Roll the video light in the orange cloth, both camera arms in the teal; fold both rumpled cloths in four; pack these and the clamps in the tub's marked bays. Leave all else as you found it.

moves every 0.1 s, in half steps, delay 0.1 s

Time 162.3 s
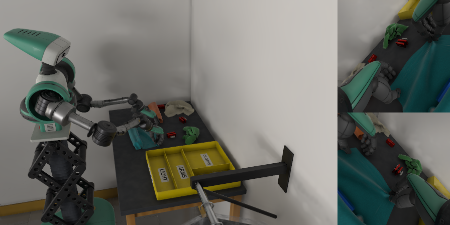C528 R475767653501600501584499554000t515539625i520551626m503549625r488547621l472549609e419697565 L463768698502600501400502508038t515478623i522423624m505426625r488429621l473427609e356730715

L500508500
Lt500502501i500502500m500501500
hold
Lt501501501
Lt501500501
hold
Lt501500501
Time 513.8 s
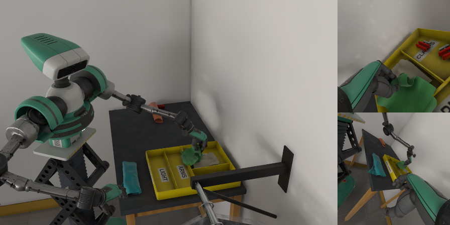C528 R436735492512596523543474586068t515505625i521588625m504589626r487589622l473589609e344671466 L533754605500600500400500501001t515466625i521450625m503450626r487453622l473452610e446709663

L512502503
L521502504
L524504505499498498500
L525504506
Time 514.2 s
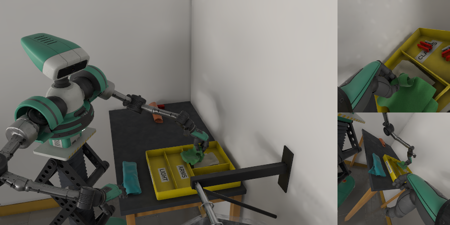C528 R436735492512597523543474586068t515505625i521588625m504589626r487589622l473589609e344671466 L536754605500600501400500501001t515466625i521450625m503450626r487453622l473452610e447708662

L525504506
L526502505
L526502505
L526502505500500497500
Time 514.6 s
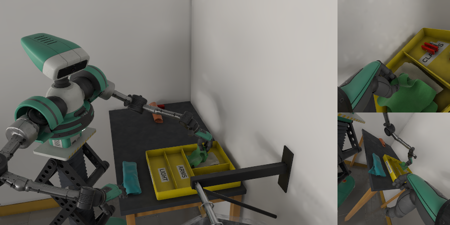C528 R436735492512597523543474586068t515505625i521588625m504589626r487589622l473589609e344671466 L542755606500600500400500500001t515466625i521450625m503450626r487453622l473452610e449707659

L525504506
L525502506
L525502506499500498500
L525504506
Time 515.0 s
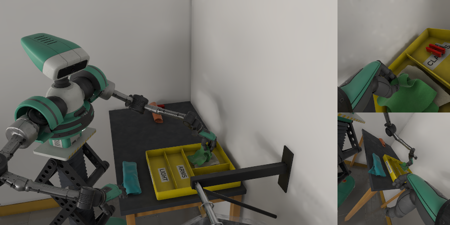C528 R436735492512597523543474586068t515505625i521588625m504589626r487589622l473589609e344671466 L547756608501600500400501500001t515466625i521450625m503450626r487453622l473452610e451706656

L525506506500500497500
L524508505
L520508503500500497500
L515506504
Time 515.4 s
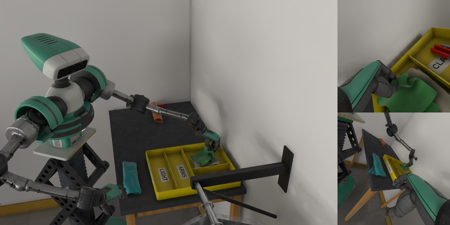C528 R436735492512597523543474586068t515505625i521588625m504589626r487589622l473589609e344671466 L552757608503600500400503501001t515466625i521450625m503450626r487453622l473452610e453704652

L511506504500500497500
L507502502
hold
hold
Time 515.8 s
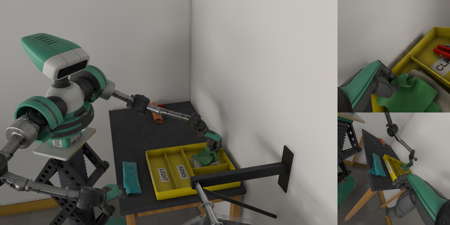C528 R436735492512597523543474586068t515505625i521588625m504589626r487589622l473589609e344671466 L554758609504600500400504501001t515466625i521450625m503450626r487453622l473452610e453703650

hold
L493484500
L486466498
L479448498e496494535
L474440502
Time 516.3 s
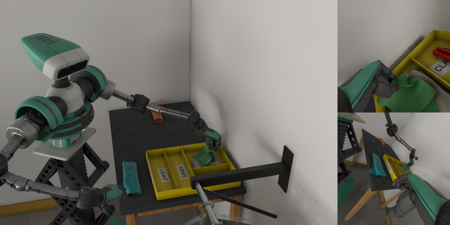C528 R436735492512596523543474586068t515505625i521588625m504589626r487589622l473589609e344671466 L553754609504600500400504500001t515466625i521450625m503450626r487453622l473452610e453703652

L470436503
L465436504
L466434505
L466434508499500498500
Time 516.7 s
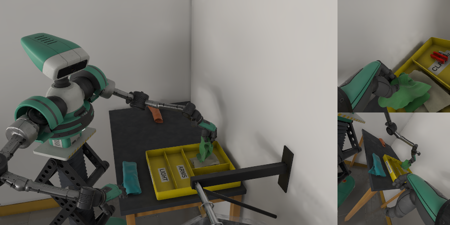C528 R436735492512596523543474586068t515505625i521588625m504589626r487589622l473589609e344671466 L546741609504600500400504500001t515466625i521450625m503450626r487453622l473452610e452702660

L467440512
L467444520499500498500
L466444531500502497500
L466446541500502497500
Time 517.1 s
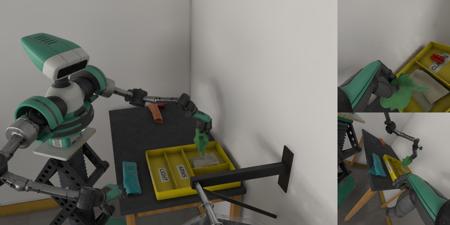C528 R436735492512596523543474586068t515505625i521588625m504589626r487589622l473589609e344671466 L539729612506600499400506500001t515466625i521450625m503450626r487453622l473452610e450701668

L467458550500500497500
L472470556500500497500
L476486561500500497500
L481494564500500497500e467480560
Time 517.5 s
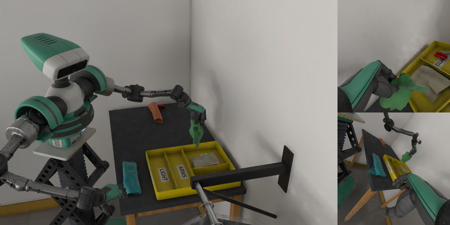C528 R436735492512596523543474586068t515505625i521588625m504589626r487589622l473589609e344671466 L533721623509600500400509501001t515466625i521450625m503450626r487453622l473452610e446699679

L483500568500500497500
L483500570500500497500
L483500570
L482500573499500498500
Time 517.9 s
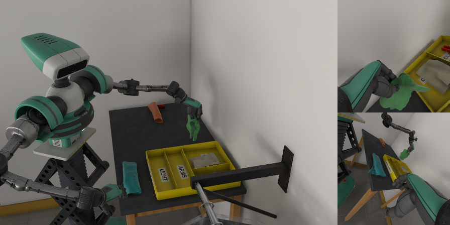C528 R436735492512596523543474586068t515505625i521588625m504589626r487589622l473589609e344671466 L530721635511599500401511501001t515466625i521450625m503450626r487453622l473452610e438695691

L482502573500500497500
L482504573500500497500
L483504570500500497500
L483504568499500496500
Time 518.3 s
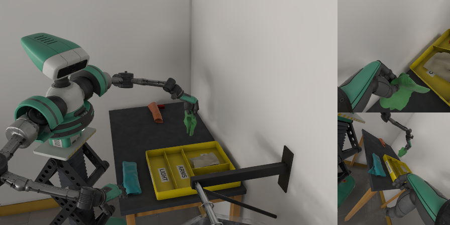C528 R436735492512596523543474586068t515505625i521588625m504589626r487589622l473589609e344671466 L526722651513599500401513501001t515466625i521450625m503450626r487453622l473452610e429687702

L484510565499500496500
L483516560500500497500
L485522556500500497500e481376512
L484526549500500497500e490404500
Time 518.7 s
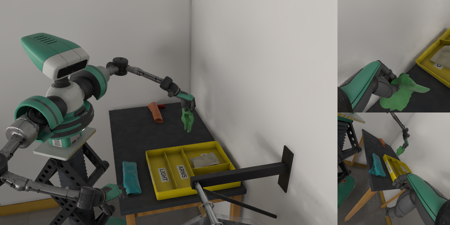C528 R436735492512596523543474586068t515505625i521588625m504589626r487589622l473589609e344671466 L523724663515599500401515501001t515466625i521450625m503450626r487453622l473452610e421667710

L487522542500500497500
L490518533500500497500
L494510519
L498504507
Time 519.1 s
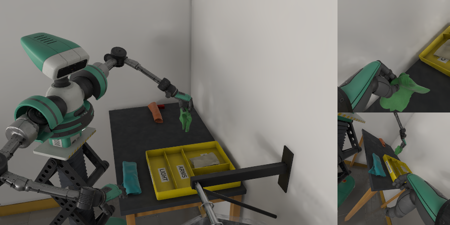C528 R436735492512596523543474586068t515505625i521588625m504589626r487589622l473589609e344670466 L520730672517599500401517501001t515466625i521450625m503450626r487453622l473452610e420653710

hold
hold
hold
hold
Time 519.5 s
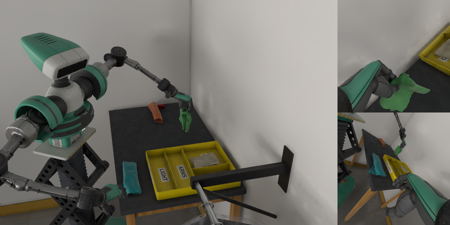C528 R436735492512596523543474586068t515505625i521588625m504589626r487589622l473589609e344670466 L520730672517599500401517501001t515466625i521450625m503450626r487453622l473452610e419652710

hold
hold
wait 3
L502500496
L504500485500504500500
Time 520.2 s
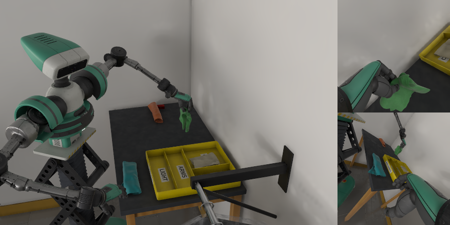C528 R436735492512597523543474586068t515505625i521588625m504589626r487589622l473589609e344670466 L520730672517599500401517501001t515466625i521450625m503450626r487453622l473452610e419652710

L508498471500506500500
L513496460499510498500
L514494455499510498500
L512492453500510500500
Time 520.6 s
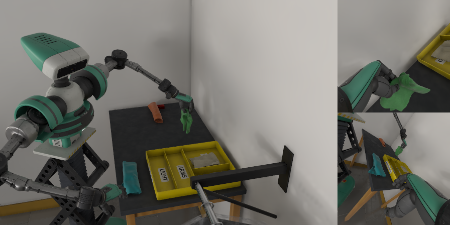C528 R436735492512597523543474586068t515505625i521588625m504589626r487589622l473589609e344670466 L522729667517598499402518505001t515466625i521450625m503450626r487453622l473452610e420658710

L514488455500510500500
L515482456499512498500e506596488
L517474462500510497500e509600478
L514476485e502598476
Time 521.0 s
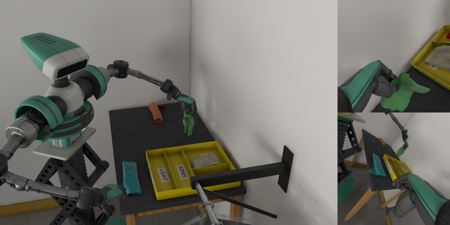C528 R436735492512597523543474586068t515505625i521588625m504589626r487589622l473589609e344670466 L525727658518598497402518512001t515466625i521450625m503450626r487453622l473452610e422674709

L508478514500498497500e491590474
L494494539499494498500e474592475
L485504556499490498500e464590472
L476516565500488500500e458588467
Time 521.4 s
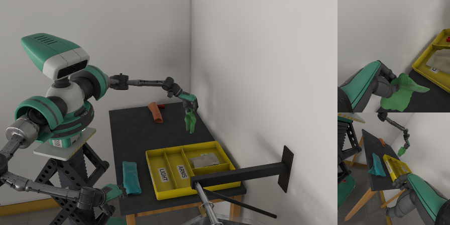C528 R436735492512596523543474586068t515505625i521588625m504589626r487589622l473589609e344671466 L527723659520598497403520513001t515466625i521450625m503450626r487453622l473452610e420694704

L473524568500488500500e456578465
L470526563502490499500e456566465
L471526554502492499500e460554470
L474522542502492499500e468540474
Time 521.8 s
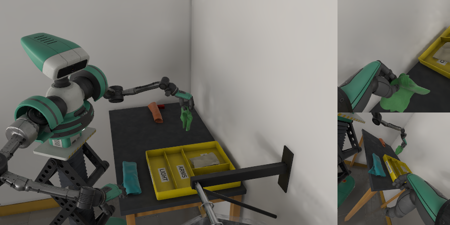C528 R436735492512596523543474586068t515505625i521588625m504589626r487589622l473589609e344671466 L522727672521598498402521505001t515466625i521450625m503450626r487453622l473452610e411710697

L480518530500494500500e478528481
L488510517e487514490
Le496506495
hold
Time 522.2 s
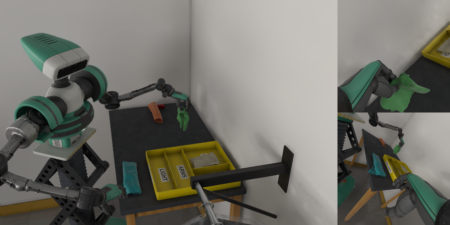C528 R435735492512596523543474586068t515505625i521588625m504589626r487589622l473589609e344671466 L518730679521598499402521501001t515466625i521450625m503450626r487453622l473452610e406716693

hold
hold
hold
L496510501
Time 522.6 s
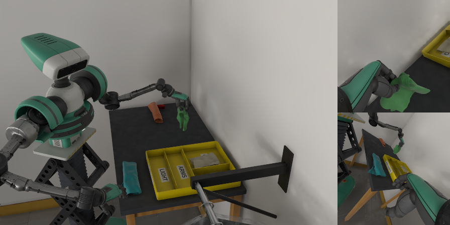C528 R436735492512597523543474586068t515505625i521588625m504589626r487589622l473589609e344671466 L518730679521598499402521501001t515466624i521450625m503450626r487453622l473452610e406716693

L488520501500498497500
L480532500502498496500
L475536496501500494500
L470538497501500494500
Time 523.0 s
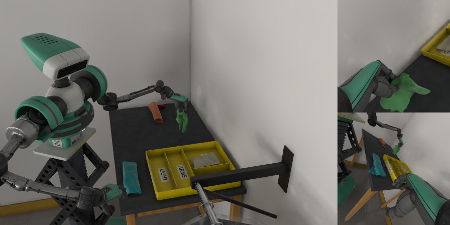C528 R436735492512597523543474586068t515505625i521588625m504589626r487589622l473589609e344671466 L516734679522597500403522500001t515466624i521450625m503450626r487453622l473452610e402718692

L468536497501500494500
L465534496501500494500
L464532495501500494500
L462530493501500494500
